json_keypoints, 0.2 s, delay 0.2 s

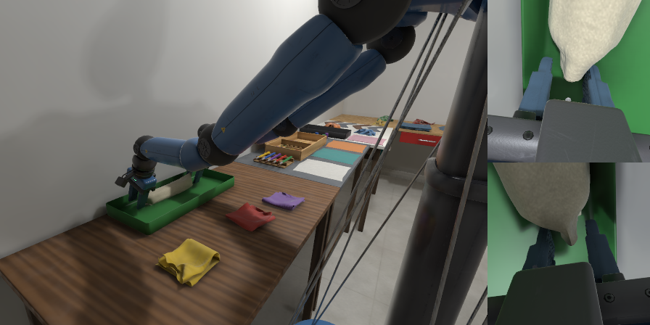R 733 -134 29, 36 1 -93, 93 0 36, 36. L 729 147 29, 36 0 -93, -93 0 -36, 36. Base. Camera -2 626 456, 50 -80 -32, -84 -54 4
{"right": {"points": [689.3, -134.8, 140.9, 706.7, -134.0, 18.9, 759.0, -134.0, 39.3]}, "left": {"points": [686.4, 146.7, 140.6, 703.5, 147.1, 18.6, 755.4, 147.1, 38.5]}, "base": [0.0, 0.0, 0.000]}

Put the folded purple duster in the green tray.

{"right": {"points": [688.5, -155.6, 145.8, 705.9, -154.8, 23.8, 758.2, -154.8, 44.2]}, "left": {"points": [686.2, 166.8, 144.8, 703.4, 167.2, 22.9, 755.2, 167.2, 42.8]}, "base": [0.1, 0.0, 0.000]}
